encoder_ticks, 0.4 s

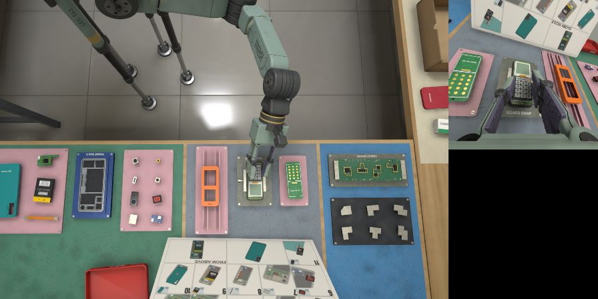R joints -67 69 66 101 89 64 1, 840 43 53, 57 -59 -57, -55 -79 28, 31. Torso joints 563. Base. Camera 820 -65 775, -11 9 -99, 58 82 0
1288,2837,2804,3197,3059,2773,2056,31,563,0,0,2048

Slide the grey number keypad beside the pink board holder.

1311,2858,2777,3097,3019,2791,2121,29,563,0,0,2048
